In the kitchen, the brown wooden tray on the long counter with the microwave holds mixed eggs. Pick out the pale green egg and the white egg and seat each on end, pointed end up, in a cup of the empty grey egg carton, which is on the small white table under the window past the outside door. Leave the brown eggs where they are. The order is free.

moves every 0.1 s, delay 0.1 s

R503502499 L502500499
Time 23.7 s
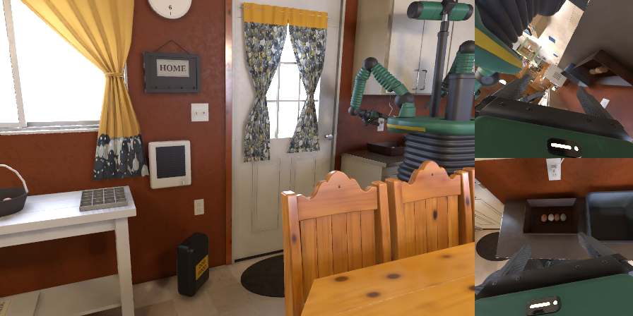C512 R859532854474585545582494557110e857438760 L760556812592531523466537587110e717459782

L502500500 B500497501
B500491503
B500481505
B499472507
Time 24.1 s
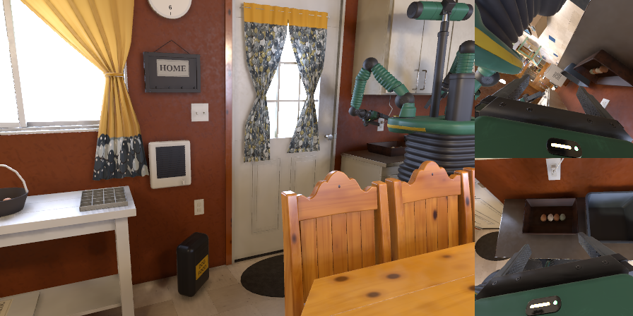C512 R861531855474586545581494558110e861438761 L762556813592530524466537586110e721459782

B499463509
B499455512
B499449514
B499443515
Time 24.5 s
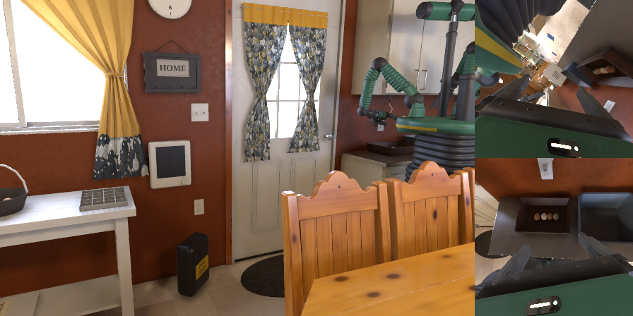C512 R877532860472585544579495561110e879438767 L780555814591531528462537585110e739459781

B500436513
B500434516
B501433520
B500432520
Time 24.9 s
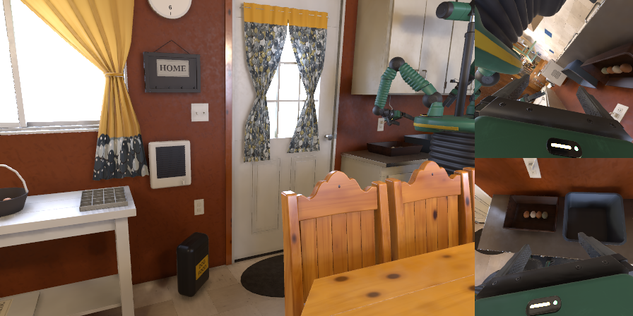C512 R901533870470586542576495565110e906438774 L807556820590531532458537583110e764460784

B500435519
B499438517
B499441516
B499444515
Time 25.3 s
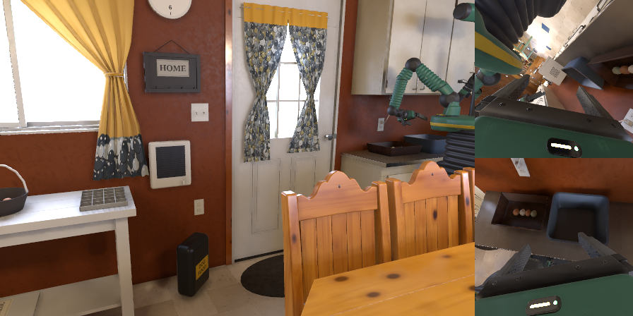C512 R922532879467585541572494569110e932439783 L830555823588531537453536581110e789461786

L499502501 B499449514
B499456512
B499464509
R497499496 B500473507
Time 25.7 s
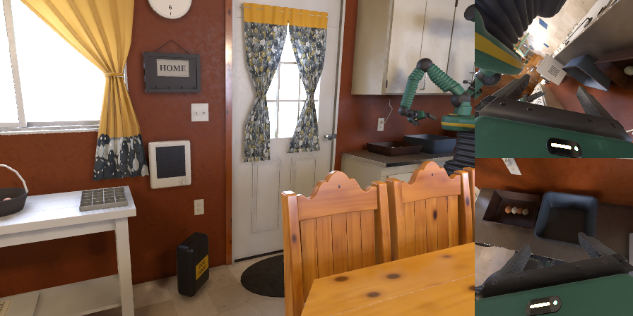C512 R937532888466585539569495572110e950438792 L848556829586531540450537579110e807461789

B500482505
B500491503
hold
hold
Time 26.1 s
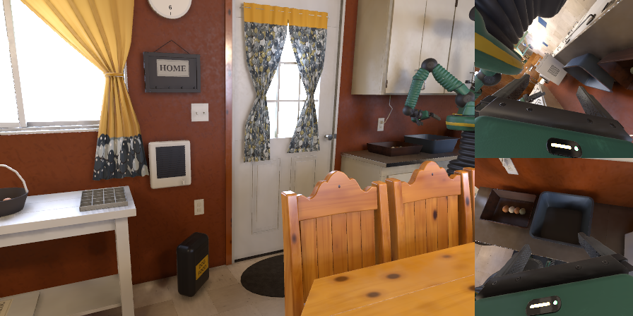C512 R940532890465585539569495573110e955439793 L851556830586531541449537578110e811462790

hold
hold
hold
hold
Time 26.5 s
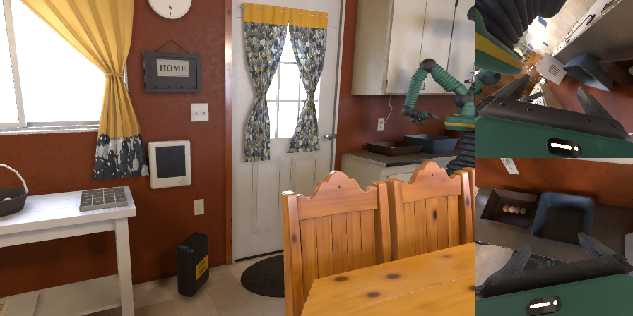C512 R939532889466585539569494573110e955438794 L850556829586531541450537578110e812461790

hold
hold
hold
hold
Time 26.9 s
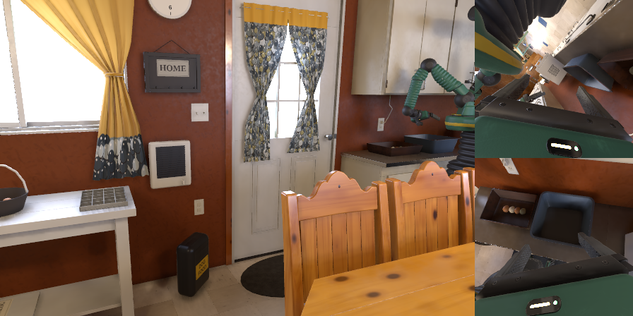C512 R939532889466585539569495572110e955438794 L850556829586531541450537578110e812461790

R495504496499496500500
R483511488496488501500e498498511
R467517477492478503500e496497521
R452520465490468507500e496497531
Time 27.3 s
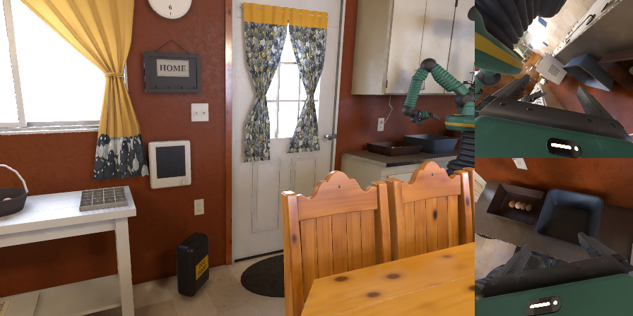C512 R934535886461587531559498580110e955438796 L850556829586531541450537578110e811461790

R440516455490461513500e498498538
R435505448491457520500e500500542
R436492446493458527500
R444479450496463532500
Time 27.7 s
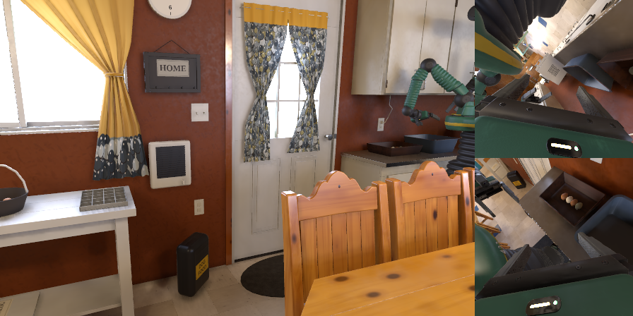C512 R905538864434573484497518598110e954438816 L850556829586531541450537578110e811461790

R455472458498470533500e508506536
R468471469499479528500e509506528
R482478481500487520500e508505518
R493489491500494511500
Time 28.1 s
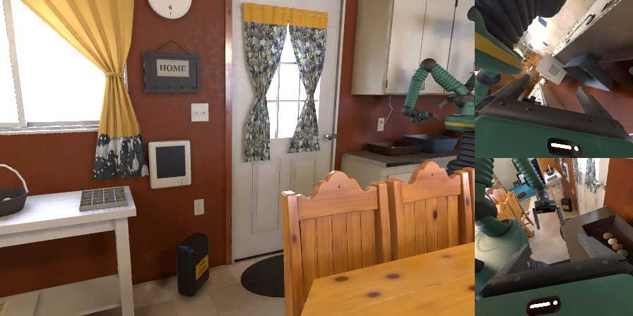C512 R890527851421545459459510591110e957440828 L850556829586531541450537578110e811461790

hold
hold
R501501499
hold
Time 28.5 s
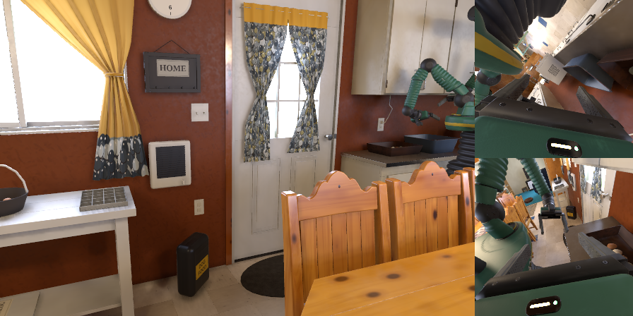C512 R889526850420542458457509590110e958440829 L850556829586531541450537578110e812461790

hold
R502501499
R503501499
hold
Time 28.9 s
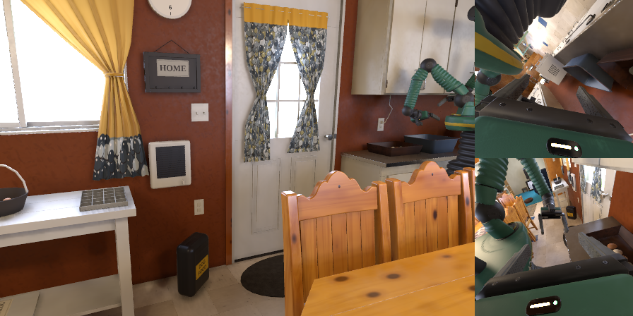C512 R889526850420542458457509590110e958440829 L850556829586531541450537578110e812461790

R502501499
hold
hold
R501501499
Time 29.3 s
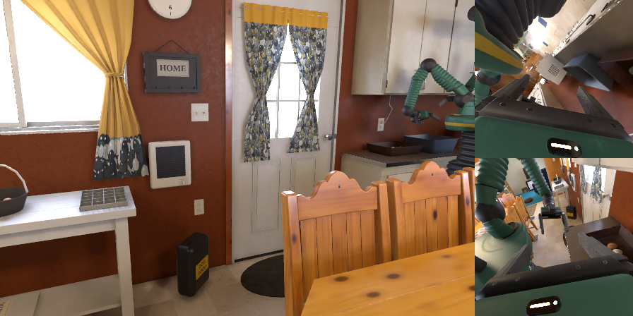C512 R889526850420542458457509590110e958440829 L850556829586531541450537578110e812461790

hold
hold
Re497504493 L501500499e507499498
Re496506490 Le509499497
